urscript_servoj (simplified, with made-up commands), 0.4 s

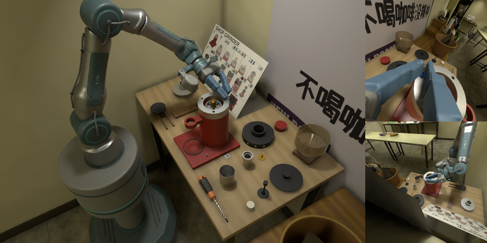R joints -16 19 117 -75 67 -52, 556 -78 251, 34 -82 -45, -91 -41 6, 6. Torso joints 62. Base. Camera 206 -814 980, 15 67 -73, 94 -32 -10
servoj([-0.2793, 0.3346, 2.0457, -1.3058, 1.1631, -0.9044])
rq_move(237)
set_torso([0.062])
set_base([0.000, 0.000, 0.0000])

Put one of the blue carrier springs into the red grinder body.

servoj([-0.2812, 0.3362, 2.0466, -1.3049, 1.1640, -0.9026])
rq_move(220)
set_base([0.000, 0.000, 0.0001])
